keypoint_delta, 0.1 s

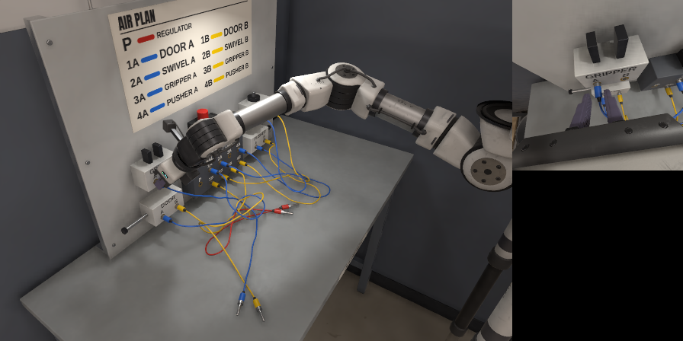R -225 536 720, -56 75 35, 53 0 85, 24. Base. Camera 1576, 0 57 82, 100 0 0

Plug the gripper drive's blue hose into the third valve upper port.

R534485490494500471480500478 B500500500
